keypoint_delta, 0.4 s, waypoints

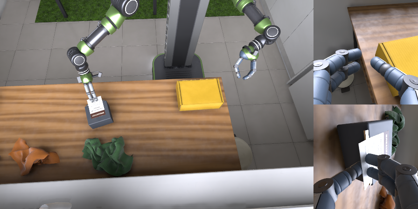R -332 957 454, 27 57 -77, 19 -82 -54, 0, tips 0 -8 145, 12 7 147, -12 8 147. L 451 863 543, -23 53 -82, -96 0 28, 14, tips 0 16 146, 12 -15 147, -12 -15 147. Base. Camera 1040, 1 92 40, 100 -1 0

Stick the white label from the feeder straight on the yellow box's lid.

R495458516500500501500500501t500506497i500492497m500494498 L495515483465498517461477494t500501500i500501500m500500500 B500500500
